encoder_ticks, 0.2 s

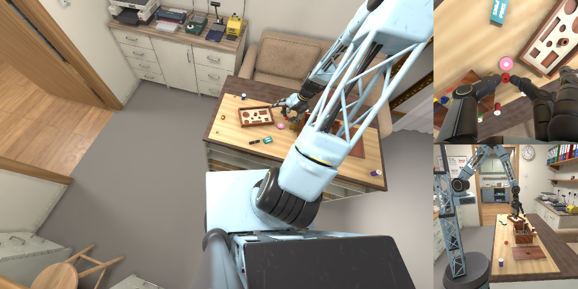R joints 30 39 2 120 4 20 -67, 557 -256 135, 4 3 -100, 82 57 5, 15, tips 0 -21 176, 30 111 168, 0 18 178, -30 111 168. Torso joints 662. Camera 2 201 951, 43 -2 -90, -5 -100 0
2387,2487,2066,3416,2096,2276,1285,15,0,-21,176,30,111,168,0,18,178,-30,111,168,662

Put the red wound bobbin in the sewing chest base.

2467,2491,2070,3404,2098,2280,1229,1,0,-17,175,30,110,168,0,12,176,-30,112,167,663
